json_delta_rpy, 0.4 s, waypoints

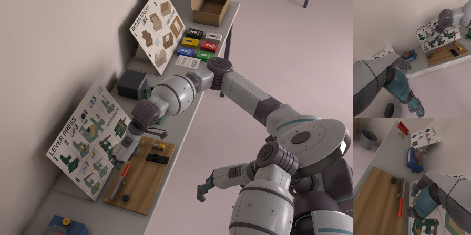R 770 -179 103, 18 -17 -97, 61 79 -2, 21, tips 21 29 153, 22 87 155, 9 55 93. L 391 88 346, 0 0 -100, -100 0 0, 119, tips 21 14 152, 30 -130 154, 6 -130 154. Base. Camera 497 734 1460, 4 -65 -76, -100 -6 -1

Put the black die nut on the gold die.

{"right": {"position": {"x": -8.6, "y": 106.2, "z": -45.9}, "rotation": {"roll": -5.4, "pitch": -8.5, "yaw": 2.3}, "thumb": {"thumb_x": -0.3, "thumb_y": -0.6, "thumb_z": 0.1}, "index": {"index_x": 0.1, "index_y": 0.6, "index_z": 0.0}, "middle": {"middle_x": 0.0, "middle_y": -0.6, "middle_z": -0.3}}, "left": {"position": {"x": 0.1, "y": 0.0, "z": -0.3}, "rotation": {"roll": -0.1, "pitch": 0.0, "yaw": 0.0}}, "base": {"forward": 0.1, "left": 0.0, "turn_left": 0.0}}
